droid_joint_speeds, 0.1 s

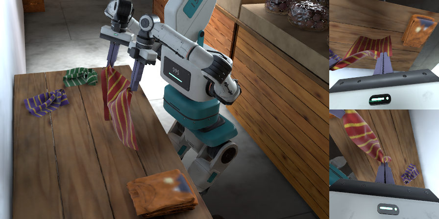R joints 133 25 -89 90 -64 103 -157, 430 -95 1141, 26 0 -97, 67 -72 18, 2. L joints 135 26 -92 90 -62 102 -114, 429 103 1142, 25 1 -97, -1 100 1, 2. Torso joints 262. Base. Camera 1098 1220 1864, -50 -68 -53, -82 56 6

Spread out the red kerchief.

[0.00, 0.00, 0.00, 0.00, 0.00, 0.00, 0.00, 0.98, -0.01, -0.01, 0.00, -0.01, 0.00, 0.00, 0.00, 0.98, 0.000, 0.000, 0.000, 0.14]
